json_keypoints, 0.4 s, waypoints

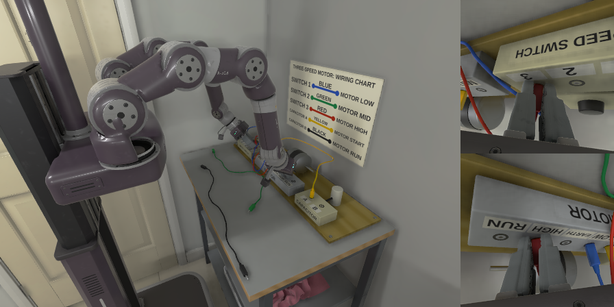R 574 -70 68, 53 35 -77, -56 83 0, 11. L 575 206 69, 55 -39 -74, 58 82 0, 11. Base. Camera 96 -730 610, 31 82 -49, 92 -39 -6
{"right": {"points": [510.9, -113.0, 160.8, 583.1, -83.3, 68.3, 565.5, -57.4, 68.2]}, "left": {"points": [508.9, 252.6, 157.5, 583.8, 219.1, 68.6, 565.7, 193.6, 68.5]}, "base": [0.0, 0.0, 0.000]}

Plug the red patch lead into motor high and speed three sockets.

{"right": {"points": [511.0, -112.8, 160.8, 586.2, -87.5, 68.3, 562.5, -52.5, 68.3]}, "left": {"points": [508.9, 252.4, 157.4, 587.0, 223.3, 68.5, 562.6, 188.8, 68.4]}, "base": [-0.2, -0.1, 0.000]}
